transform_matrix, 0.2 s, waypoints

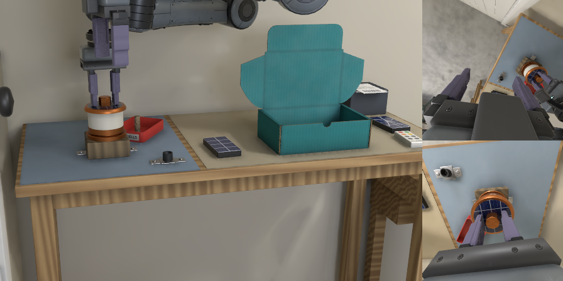R 526 -218 127, 0 -1 -100, 99 -12 0, 38. L 576 -11 265, 0 0 -100, 0 -100 0, 94. Base. Camera 928 1044 453, -45 -84 -31, -88 47 1
right matrix: 0.125 0.992 -0.003 0.526 0.992 -0.125 -0.006 -0.218 -0.007 -0.002 -1.000 0.127; gripper: 0.038
left matrix: 1.000 0.000 0.000 0.576 0.000 -1.000 0.000 -0.011 0.000 0.000 -1.000 0.265; gripper: 0.094
base: 0.000 0.000 0.000

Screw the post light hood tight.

right matrix: -0.339 0.941 -0.003 0.526 0.941 0.339 0.001 -0.218 0.002 -0.002 -1.000 0.127
